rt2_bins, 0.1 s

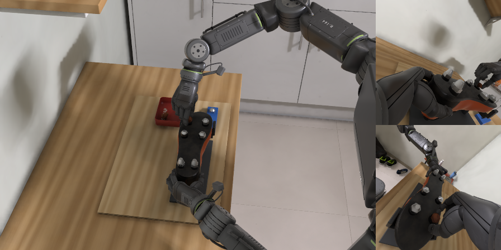R 557 -238 152, 0 -2 -100, 23 97 -2, 15, tips 13 20 104, 13 59 105, 6 37 62, -9 34 55, -18 32 49. L 532 -58 107, -1 -97 -26, -100 1 0, 59, tips 13 -5 105, 17 -77 106, 4 -76 106, -10 -75 102, -23 -73 92. Base. Camera 408 816 1118, 10 -72 -68, -99 -14 0

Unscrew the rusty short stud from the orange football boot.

0 128 128 129 128 128 100 206 128 128 128 128 128 128 128 128 128 128 128 128 128 128 128 128 128 128 128 128 128 115 128 128 128 128 128 128 128 128 128 128 128 128 128 128 128 128 128 128
